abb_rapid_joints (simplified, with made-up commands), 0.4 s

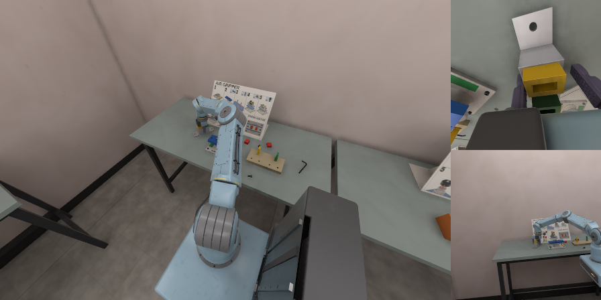R joints -104 -73 -123 62 -82 85 -103, 458 -532 34, 0 1 -100, 80 -60 -1, 66. Torso joints 557. Camera -24 113 684, 31 -61 -73, -89 -45 0
MoveAbsJ [-104.1,-72.6,-123.0,62.0,-81.7,85.1,-102.8], v10, fine, tool0;
g_MoveTo 66.0;
Set_torso [556.7];

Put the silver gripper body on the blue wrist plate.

MoveAbsJ [-104.1,-72.6,-123.0,61.8,-81.8,85.2,-102.9], v10, fine, tool0;
g_MoveTo 26.0;
